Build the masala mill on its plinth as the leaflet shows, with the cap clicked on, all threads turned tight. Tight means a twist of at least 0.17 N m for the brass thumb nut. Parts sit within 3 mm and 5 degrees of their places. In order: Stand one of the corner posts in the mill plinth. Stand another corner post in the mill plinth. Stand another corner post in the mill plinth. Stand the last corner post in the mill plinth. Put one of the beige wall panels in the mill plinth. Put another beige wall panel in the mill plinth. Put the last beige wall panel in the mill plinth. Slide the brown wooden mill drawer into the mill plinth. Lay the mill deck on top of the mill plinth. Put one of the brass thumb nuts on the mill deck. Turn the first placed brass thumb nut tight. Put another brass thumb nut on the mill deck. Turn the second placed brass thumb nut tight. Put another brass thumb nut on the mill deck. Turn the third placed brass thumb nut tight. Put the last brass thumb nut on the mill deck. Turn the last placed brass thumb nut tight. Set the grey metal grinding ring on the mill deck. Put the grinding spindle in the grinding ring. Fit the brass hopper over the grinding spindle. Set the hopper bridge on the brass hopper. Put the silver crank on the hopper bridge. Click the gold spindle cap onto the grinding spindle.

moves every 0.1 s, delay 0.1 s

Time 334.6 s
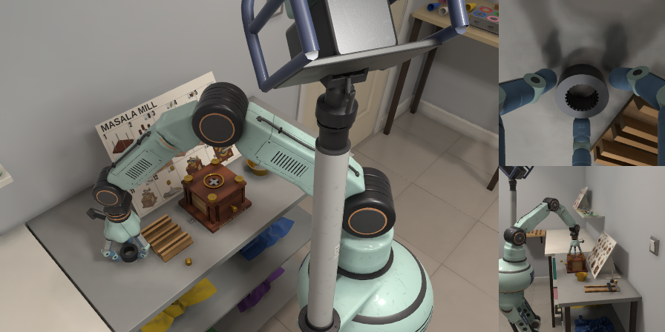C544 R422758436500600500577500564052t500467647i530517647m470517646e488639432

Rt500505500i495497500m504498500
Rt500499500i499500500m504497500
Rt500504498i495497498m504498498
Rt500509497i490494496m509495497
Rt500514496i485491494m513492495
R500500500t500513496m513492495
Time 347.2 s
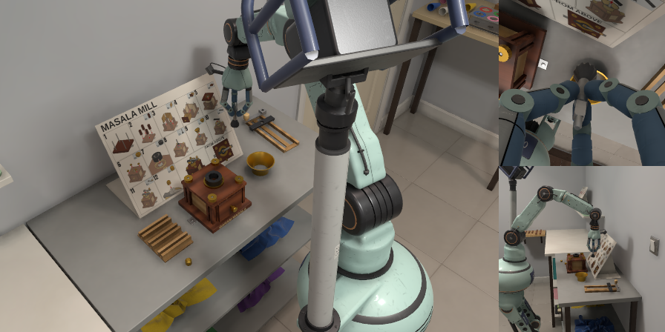C544 R491712527494599488580512558007t500489646i510505646m490506646e536614467

R486499449499504500500
R485500450499504500500
R485501450499504500500
R485501450499503500500
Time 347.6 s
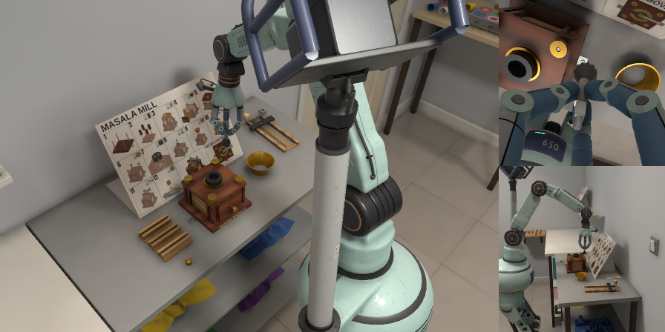C544 R485712505493599488584512553007t500489646i510505646m490506646e537607454

R485503450499503500500
R487507455499503501500
R489512465499503501500
R493513478
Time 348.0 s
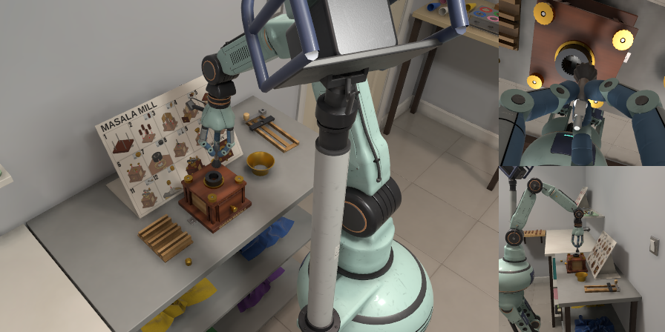C544 R479715486492599488586513549007t500489646i510505646m490506646e538603446

R497508490500501500500
hold
hold
hold
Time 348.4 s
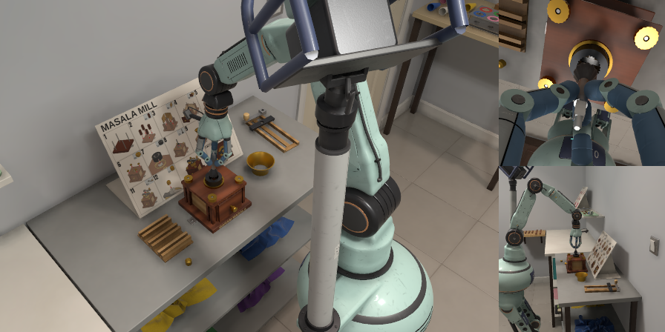C544 R479717483492599488586513549007t500489646i510505646m490506646e537603446

R498503501501502498500
R497507502503505496500
R497508501
R499507500501501499500
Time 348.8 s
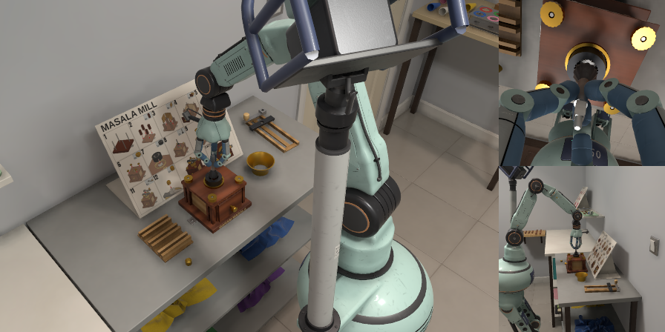C544 R478720484495599491589509545007t500489646i510505646m490506646e535604446

R501506500
R501506500
R500504500
hold
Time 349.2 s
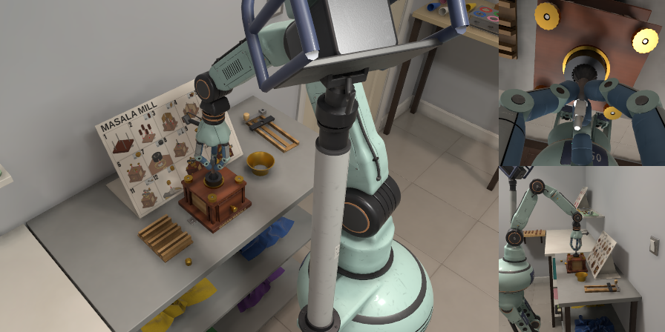C544 R478722484495600491589508545007t500489646i510505646m490506646e534605447

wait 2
R500503500
R500506499
R500508499500500499500
R500507499t500507497i488495494
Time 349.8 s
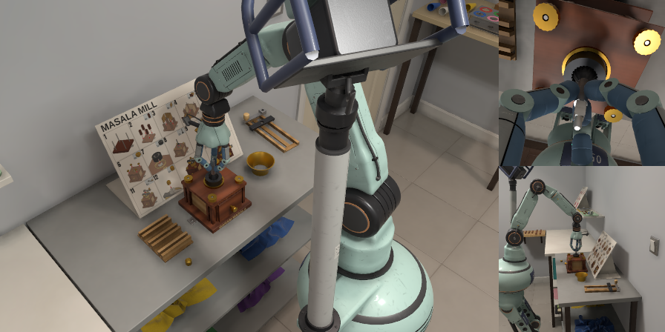C544 R478724483496600491589508545007t500489646i510505646m490506646e533606448

R500505500
hold
R501500500
hold
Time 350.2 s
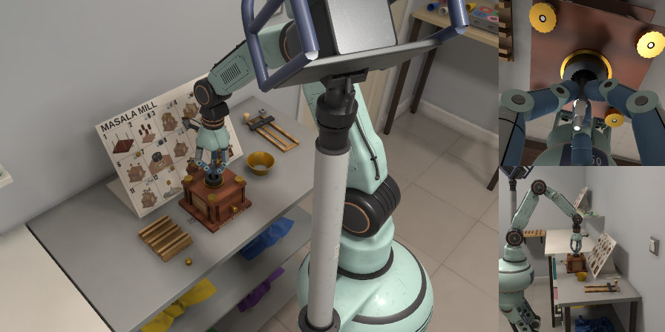C544 R478725483496600491589507545007t500489646i510505646m489506646e532606448

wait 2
Rt500504498i494498497m506496497
Rt500501500i499500500m501500500
Rt500498500i502501500m498501500
Rt500496500i504502500m496502500
Rt500491499i508505499m493504499
Rt500492500
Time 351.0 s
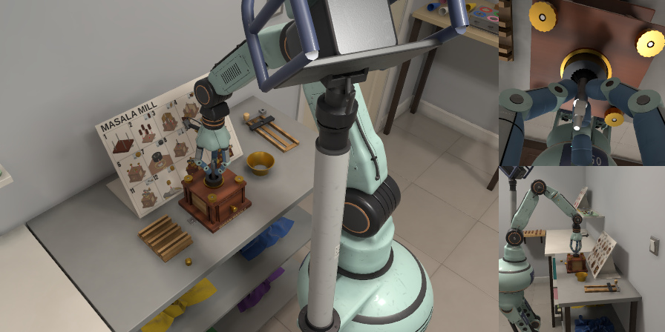C544 R478725483496600491589507545013t500485647i512507647m487507647e532606448

Rt500495500i505503500
hold
hold
hold
R500486501
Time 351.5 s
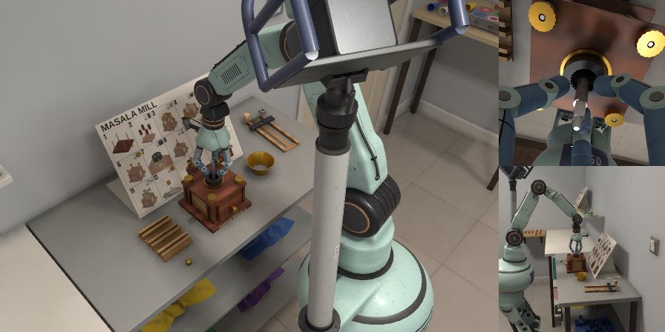C544 R478726483496600491589507545026t500479646i518510646m481511646e532606448

R503472504t500493500i506503500m495503500
R511466512501501500500t500481500i516509500m484509500
R519468522t500472500i526515500m475515500
R528478532501501499500t500465500i531518500m469518500
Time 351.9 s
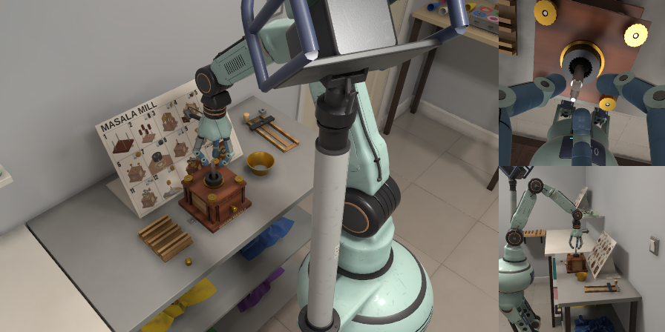C544 R481714487496600492589507545047t500467647i527515647m473515646e539602445

R533489537502501499500t500475500
R536497539502501498500m486508500
R537501539
R535508538502500499500
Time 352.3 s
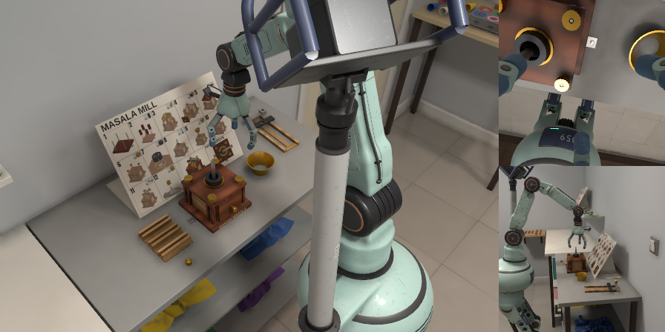C544 R496710503497600494590505543108t500437647i553531647m446531647e544602449

R534516537503501499500
R529528532503501498500
R523537526
R516545518502501499500
